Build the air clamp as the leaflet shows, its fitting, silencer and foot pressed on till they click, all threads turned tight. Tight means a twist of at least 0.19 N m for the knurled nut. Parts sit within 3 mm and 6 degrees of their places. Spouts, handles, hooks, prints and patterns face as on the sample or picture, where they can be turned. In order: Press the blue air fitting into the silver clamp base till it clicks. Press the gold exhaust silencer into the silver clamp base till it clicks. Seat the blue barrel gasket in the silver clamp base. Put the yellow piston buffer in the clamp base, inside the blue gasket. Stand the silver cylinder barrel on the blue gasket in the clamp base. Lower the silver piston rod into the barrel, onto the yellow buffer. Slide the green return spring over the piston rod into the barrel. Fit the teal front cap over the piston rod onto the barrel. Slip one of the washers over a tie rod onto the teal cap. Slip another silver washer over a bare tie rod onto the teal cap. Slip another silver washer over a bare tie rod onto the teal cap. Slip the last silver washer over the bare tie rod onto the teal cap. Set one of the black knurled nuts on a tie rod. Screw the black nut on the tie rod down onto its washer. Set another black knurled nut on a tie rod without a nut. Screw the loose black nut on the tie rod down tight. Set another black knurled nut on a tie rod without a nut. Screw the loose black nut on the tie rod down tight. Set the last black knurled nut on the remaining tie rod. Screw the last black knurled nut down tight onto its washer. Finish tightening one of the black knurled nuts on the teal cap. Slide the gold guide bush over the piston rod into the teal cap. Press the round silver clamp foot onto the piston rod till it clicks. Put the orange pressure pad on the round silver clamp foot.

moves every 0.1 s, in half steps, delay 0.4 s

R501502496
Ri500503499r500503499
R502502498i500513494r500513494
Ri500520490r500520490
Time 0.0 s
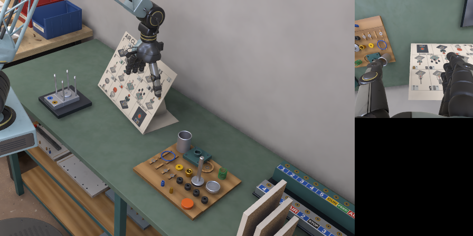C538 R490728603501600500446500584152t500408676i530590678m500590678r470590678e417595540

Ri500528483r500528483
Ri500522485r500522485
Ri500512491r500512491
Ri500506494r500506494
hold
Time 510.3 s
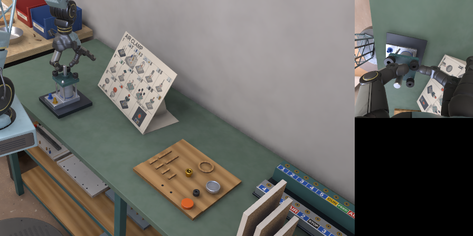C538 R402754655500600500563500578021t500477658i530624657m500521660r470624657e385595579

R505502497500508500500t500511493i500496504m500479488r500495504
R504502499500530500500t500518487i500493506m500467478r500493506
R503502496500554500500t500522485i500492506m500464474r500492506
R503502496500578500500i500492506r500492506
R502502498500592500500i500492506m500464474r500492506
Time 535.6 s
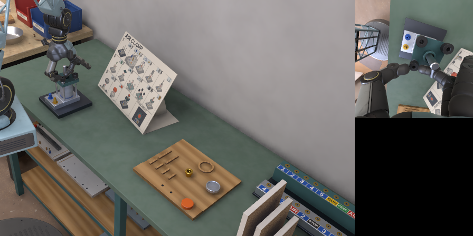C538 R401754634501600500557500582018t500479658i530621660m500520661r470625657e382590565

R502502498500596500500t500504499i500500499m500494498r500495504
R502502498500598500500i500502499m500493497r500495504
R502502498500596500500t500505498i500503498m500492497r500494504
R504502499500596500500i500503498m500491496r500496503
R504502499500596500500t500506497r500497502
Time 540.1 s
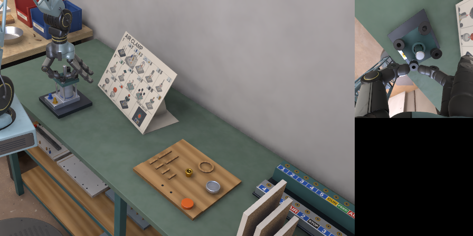C538 R401754634500600500600500507017t500479658i530617664m500519660r470617664e378590566

R504502499500592500500
R504502499500558500500t500508496i500504497m500488494r500495503
R504502499500522500500t500509496i500504497r500496503
Rm500487493r500496503
hold
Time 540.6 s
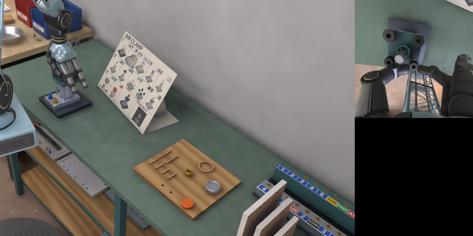C538 R401754634500600500571500429017t500479658i530612668m500519660r470614666e374590568

Rt500510495i500502499m500485492r500497502
Rt500505497i500501499m500492496r500499500
R505504497500496500500t500499500i500500499m500499500r500502499
R504504499500480500500i500499500m500501500
R504502499500454500500t500499500i500497502r500502499
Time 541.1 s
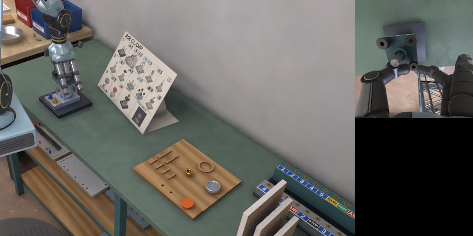C538 R401754634500600500557500418016t500479658i530612667m500519660r470608670e372590568

R504502499500430500500t500499500m500502500
R505502497500414502500t500498500i500499501m500502500r500501499
R503502496500406502500i500507495r500508494
R502502498500402500500i500511492r500511492
R502502498500402500500i500511491r500511492
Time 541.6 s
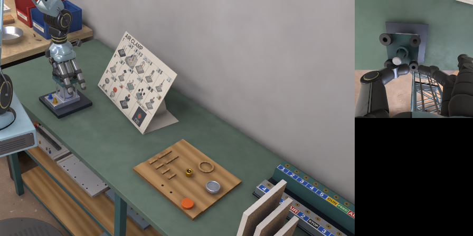C538 R401754634500600500573500431018t500478658i530611668m500519660r470610669e373590568

R502502498500404502500i500508494r500508494
R504502499500404502500r500504496
R504502499500404502500i500504496r500502498
R503502496500404500500r500503497
R503502496500408500500r500503497
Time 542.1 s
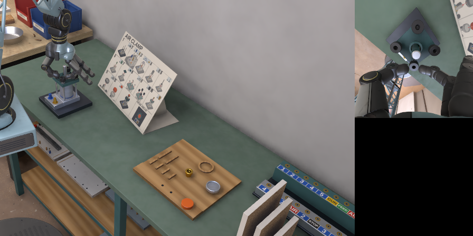C538 R401754634500600500600500508021t500476658i530620661m500521660r470621660e377590566

R503502496500438500500r500505496
R504500499500474502500
hold
Rr500501499
R503502496
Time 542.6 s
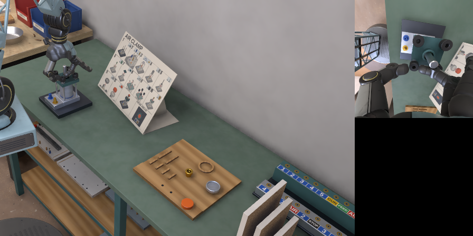C538 R401754634501600499561500579021t500476658i530624657m500521660r470621660e382590565

Rt500503500m500497500
R503502496502502500500t500505500m500495500
R502502498502516500500t500505500
R503502496500542500500t500500499m500498498
R503502496500568500500t500501498i500497503m500495497r500497503
R502504498500586500500t500503498i500495504m500494497r500496504
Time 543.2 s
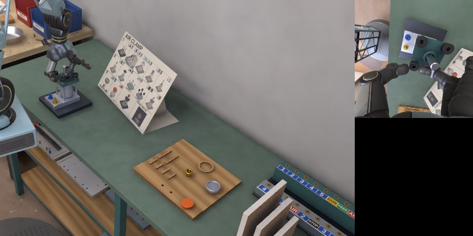C538 R401754634500600499558501582019t500477658i530624657m500520660r470625657e383590565

R502502498500594500500i500494505m500493497r500495504
R502502498500596502500t500504498i500493505
R502502498500596500500i500494504m500492497r500497502
R502502498500596500500t500505497i500495504m500491496r500494504
R502502498500596500500t500506497i500496503r500493505
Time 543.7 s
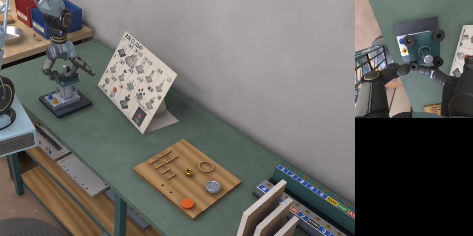C538 R401754634500600500590500543017t500479658i530621660m500519660r470622659e380590565

R504502499502596500500i500497503m500490495r500494505
R504502499500596500500t500507497i500497502m500489495r500496503
R504502499500594500500i500497502m500488494r500496502
R504502499500566500500t500508496i500496502
R504502499500530500500t500509496i500497502m500487494r500497502
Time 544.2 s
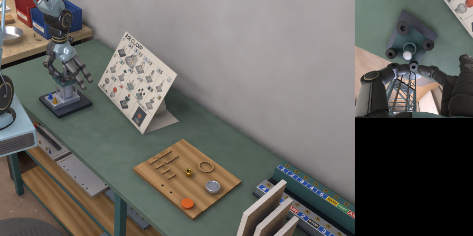C538 R401754634500600500592500460016t500479658i530613666m500519660r470614665e376590567

Rt500509495i500497502m500486493
Rm500485492r500497502
Rt500510495i500497502m500484492r500497502
Rt500506497i500499501m500490495r500499501
R504504499500496500500t500501499i500501499m500498499r500501499
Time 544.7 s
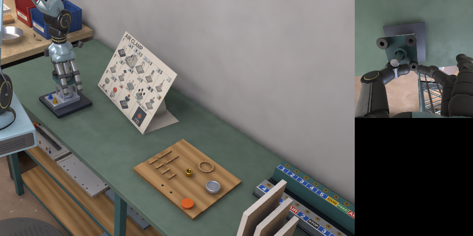C538 R401754634500600501557501418016t500479658i530609669m500518660r470609669e373590568

R504504499500484500500t500499500m500501500r500502499
R504504499500460500500
R505504497500434500500t500498500m500502500
R505502497500416500500t500498500m500502500
R503502496500408502500t500498500m500502500
R502502498500404502500i500503498r500503498
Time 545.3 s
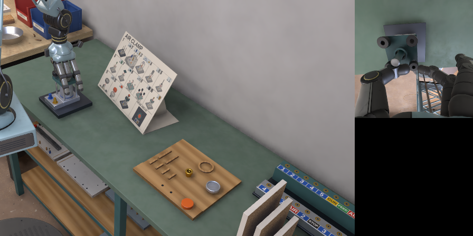C538 R401754634500600500563500422017t500478658i530607669m500519660r470608669e373590568

R502502498500402500500i500509494r500509493
R504502499500402500500i500513491r500512491
R502502498500404502500i500512491r500511491
R504502499500404502500i500508494r500508494
R505502497500404502500i500505496r500505496
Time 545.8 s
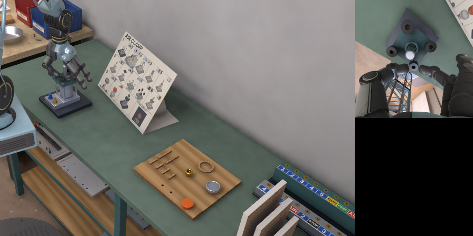C538 R401754634500600500599500487021t500476658i530609668m500521660r470610668e377590567

R503500496500404500500
R503502496502430500500
R502502498
R502502498500494502500
hold
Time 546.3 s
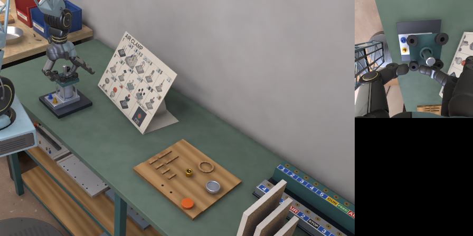C538 R401754634500600499574500567022t500476658i530624658m500521660r470624658e382590565

hold
R505500497500504500500t500503500m500497500
R505500497500508500500t500505500m500495500
R503502496500532500500t500505500m500495500
R502502498500558500500t500500499m500498499
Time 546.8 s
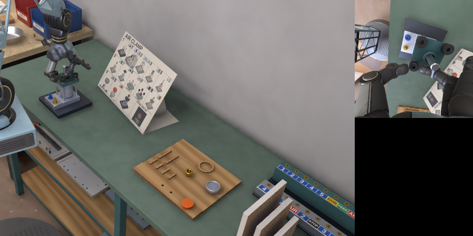C538 R401754634500600500557500582022t500476658i530624657m500521660r470624657e383590565

R502504498500580500500t500501498i500498501m500495497r500497502
R502504498502590500500t500503498i500497503m500494497r500495504
R503502496502596500500i500495504r500494505e470510539
R503502496500596500500i500494505m500494498r500495504
R503502496500596502500t500505498i500497503m500493497r500495504
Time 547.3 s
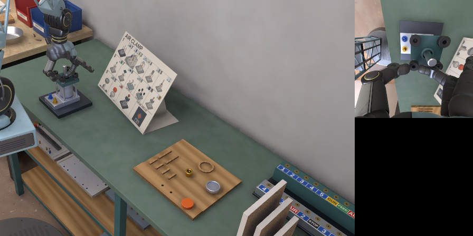C538 R401754634500600500578500563017t500479658i530624657m500519660r470624657e382590565

R503502496500596500500i500501499m500492497r500495504
R503502496500596500500t500506497m500491496r500496503
R502502498500596500500i500502498m500491496r500496503
R502502498500598500500t500507496i500502498m500490495r500497502
R502502498500580500500i500502498m500489495r500497502
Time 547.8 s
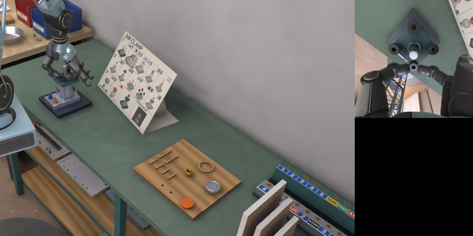C538 R401754634499600500599501483016t500479658i530615665m500518660r470616664e377590567

R504502499500544500500
Rt500508495i500503497m500487494r500497502
hold
Rt500510495i500504497m500486493r500496502
Rt500508496i500504497m500488495
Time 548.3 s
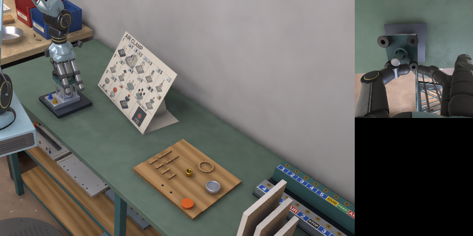C538 R401754634500600500559500419016t500479658i530612668m500518660r470611667e373590568

R503502496t500503498i500502499m500495498r500501500
R503504496500492500500t500499500i500501500m500501500r500503499
R503504496500470500500r500502499
R502504498500444500500t500499500m500502500
R504502499500422502500t500498500m500502500
R504502499500410502500t500497500m500502500
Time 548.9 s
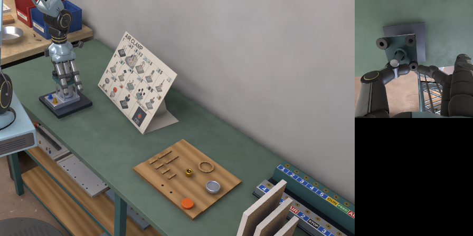C538 R401754634500600501557500418016t500478658i530611668m500518660r470609669e372590568

R502502498500406502500t500498500m500502500r500502499
R503502496500404500500t500499500i500508494r500508494
R503502496502402500500i500511491r500511492
R505502497502402500500t500501500r500511492
R504502499500404502500i500508493r500508494
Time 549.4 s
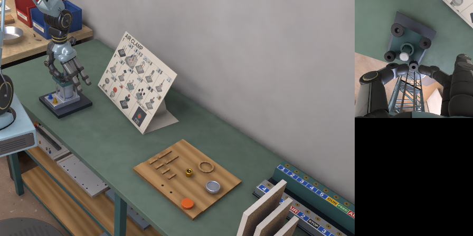C538 R401754634500600500593500464021t500476658i530610669m500520660r470609669e375590568

R502502498498404502500i500509492r500504496
R502502498500404500500
R502502498500418500500i500505496
R503500496500452500500i500505496
Ri500503497
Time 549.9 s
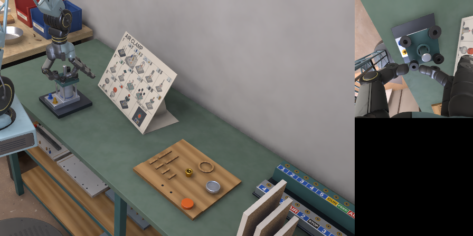C538 R401754633500600500588500547022t500476658i530618663m500522660r470623659e380590566

hold
hold
R505502497500504502500t500501500i500502498m500499500r500501500
R505502497500510502500t500504500m500495500
R504502499500532500500t500505500m500498500
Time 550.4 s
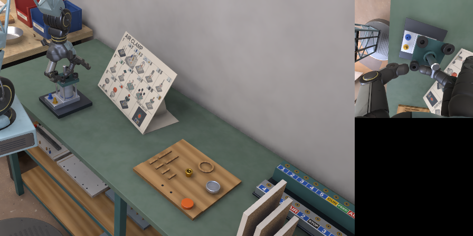C538 R401754633501600500557500582022t500477658i530623658m500522660r470624657e382590565

R502502498500556500500t500499500
R501502496502578500500t500501498i500502498m500495497r500497502
R503502496502592500500i500500499m500495497r500496503
R503502496500596500500t500503499i500499500m500495498r500495504
R503502496500596500500t500503499m500495498r500495504
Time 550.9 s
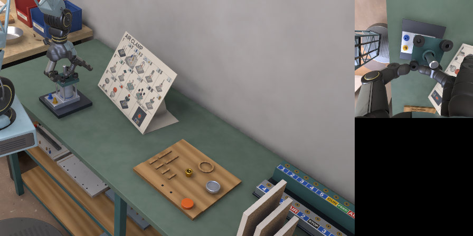C538 R401754634500600499569500573017t500479658i530622660m500520660r470625657e382590565

R502502498500596500500i500502499m500494498r500495504
R503502496500596500500t500504498i500503498m500493497r500495504
R503502496500598500500i500502498m500492497r500495504
R503502496500598500500t500505498m500491496r500496503
R505502497500596500500t500506498i500499501r500496503
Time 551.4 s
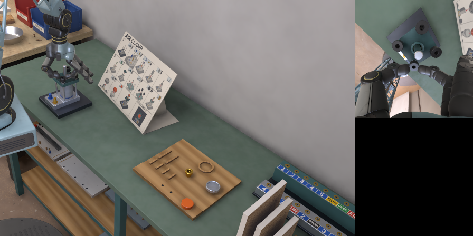C538 R401754634500600500600500500017t500479657i530616665m500519660r470619661e378590566

R505504497500578500500t500507497m500490495r500497502
R505504497500544500500
Rt500508496i500500499m500489494r500497502
hold
Rt500509495i500499501m500487493r500497502
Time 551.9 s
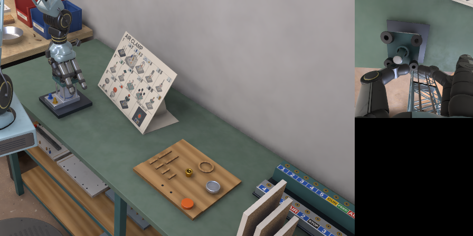C538 R401754634500600500566500425017t500479658i530615666m500519660r470613666e374590568

Rt500507497i500496503m500489495
R505504497500496500500t500503499i500498502m500496498r500499500
R505504497500492500500t500499500i500500499m500501500r500502499
R505504497500470500500i500501499r500502499
R505504497500444500500t500499500m500502500
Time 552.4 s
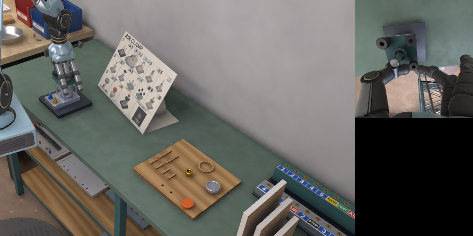C538 R401754634500600500557500418017t500479658i530616664m500519660r470609669e373590568

R504502499500422502500t500498500i500501499m500502500
R502502498500410502500i500501499
R502502498500404500500t500499500m500501500r500503498
R502502498500402500500i500512491r500508494
R502500498500404502500r500511492
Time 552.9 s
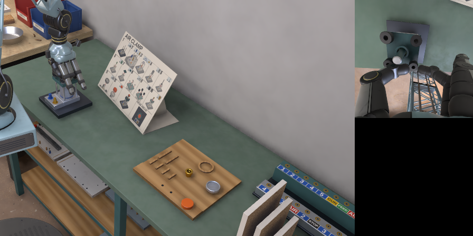C538 R401754633500600501576500435019t500477658i530608670m500520660r470610668e374590568

R504502499500404502500r500510492
R504502499500404500500i500508494
R502502498500404500500i500504496r500503497
R503502496500404502500i500505496r500505496
R505502497500416502500i500507494r500505496
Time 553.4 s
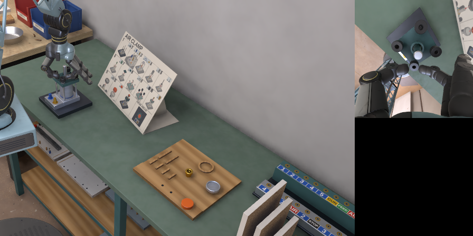C538 R401754634500600500599500514021t500476658i530613667m500521660r470620661e378590566

R505502497500452502500i500507494
R502500498
hold
Ri500503497
Rt500501500i500502498m500499500
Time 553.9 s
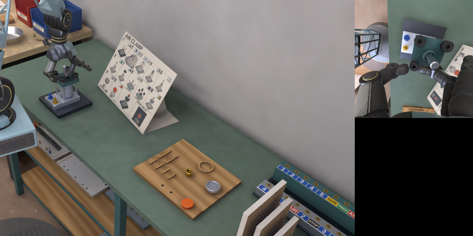C538 R401754633500600499559500581022t500476658i530622660m500521660r470624657e383590565

R505502497502502500500t500505500m500495500
R503502496502506500500
R503502496500526500500t500505500i500503497m500500499
R503502496500552500500t500501498i500502498m500495497r500501499
R502504498500574500500i500501499r500499501
R502502498500588500500t500501498i500500499m500493498r500498502
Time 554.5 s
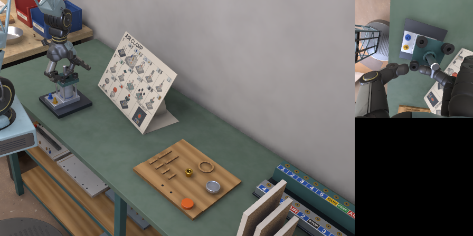C538 R401754634500600500558500581020t500477658i530622660m500520660r470623658e383590565

R503502496500596500500t500503499i500499500m500493498r500497502
R503502496500598500500t500504498i500499500r500497502
R503502496500596500500t500505498i500501499m500492497r500498502e468510538
R503502496500596500500m500491496r500494504
R503502496502596500500t500506497i500503497m500490496r500493505
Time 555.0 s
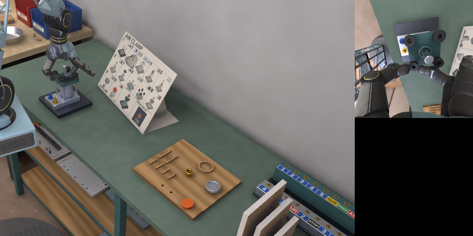C538 R401754634500600500589500545017t500479657i530619662m500519659r470622660e381590566

R503502496502598500500t500507497i500503498m500489495r500495503
R503502496500598500500t500507496r500496503
R502502498500586500500t500508496i500503498m500488494r500496503
R502502498500550500500t500509495i500501499m500487494r500496503
Rt500510495m500486493r500496502
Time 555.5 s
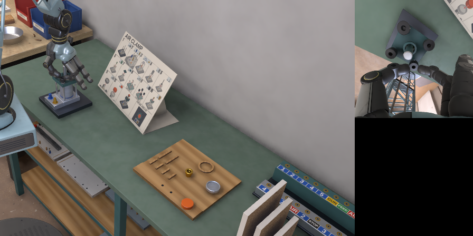C538 R401754634500600500592500462016t500479658i530614666m500519660r470614665e375590567

Ri500499501r500496502
Ri500495503r500494503
Rt500507497i500494504m500491496r500493504
R505504497t500503498i500498501m500496498r500498501
R505504497500496502500t500499500i500504497m500499500r500504498
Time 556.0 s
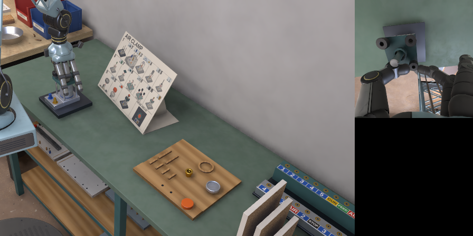C538 R401754634500600501557501418016t500479658i530615665m500518660r470609669e372590568

R505504497500476502500m500501500
R504504499500450500500t500499500
R504504499500426500500t500498500m500502500r500501499
R502502498500412500500t500498500m500503500
R502502498500406500500t500498500m500503500
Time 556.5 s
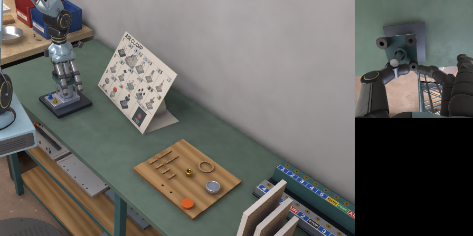C538 R401754633500600501558501418016t500478658i530611667m500518660r470604672e372590568

R502502498500404500500i500503498r500504497
R503502496500402502500i500506495m500501500r500510493
R504502499500402502500t500501500i500508494r500513491
R504502499500404502500i500507494m500499500r500512492
R502502498500404500500r500508494
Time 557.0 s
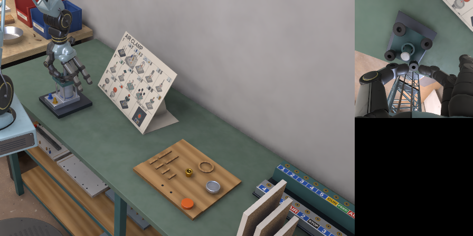C538 R401754634500600500595500469021t500476658i530614665m500521660r470607670e376590567

R503502496500404500500i500502498r500504496
R503502496500412500500
R505502497500446502500i500501499r500503497
R504502499500480502500r500503498
R502502498
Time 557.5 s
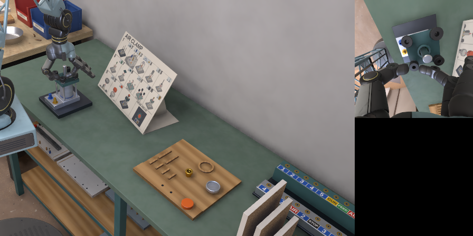C538 R401754634500600500586500552021t500477658i530623658m500521660r470623659e381590566

Rr500505496
Rm500499499
Rt500504500
R503500496500504500500t500505500m500499500
R502500498500522500500t500500499m500499499
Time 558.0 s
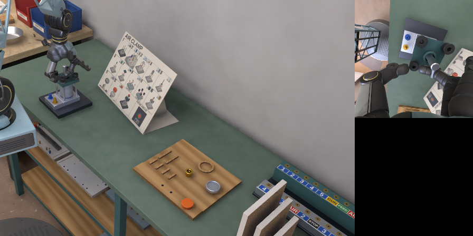C538 R401754634500600499558501582021t500477658i530624657m500521660r470621660e383590565

R502502498502546500500t500501498i500497502m500495498r500500499
R505502497502570500500i500495504r500499501
R503502496500586500500t500502499i500495504m500495498r500499501
R503502496500596502500m500494498r500499500
R502502498500598500500t500503499i500496503r500499501
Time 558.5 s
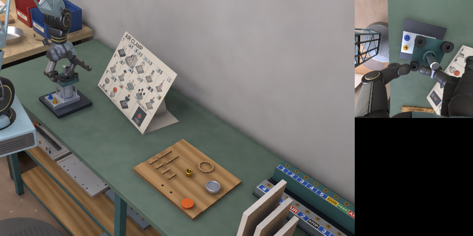C538 R401754634500600499566500575018t500479658i530624657m500521660r470623659e382590565

R503502496500596500500t500504498i500496504m500493497r500498501
R503502496500596500500t500505498i500496504m500492497r500495504
R503502496500596500500i500494504m500491496r500496503
R503502496500596500500t500506497i500497502m500490496r500495504
R503502496500596500500t500507497i500498501m500489495r500496503
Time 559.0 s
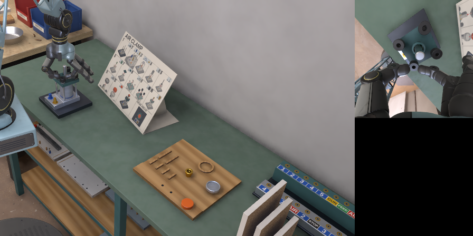C538 R401754634500600500600500507017t500479658i530618662m500519660r470620661e379590566

R505502497500590500500t500508496i500497502
R504504499500560500500i500496503m500488494
Rt500509495i500495503m500487493r500498501
hold
Rt500510495i500497502m500486492r500497502
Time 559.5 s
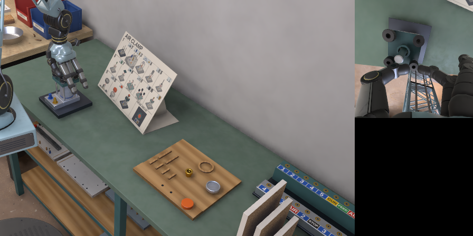C538 R401754634500600501571500429016t500479658i530613666m500519660r470613666e374590568

Ri500498501m500485492r500495503
Rt500505497i500499501m500492496r500498501
R504504499500496500500t500499500i500501499m500499500r500502499
R504504499500480500500m500501500
R504504499500454500500t500499500i500501499
R504502499500430500500t500498500m500502500
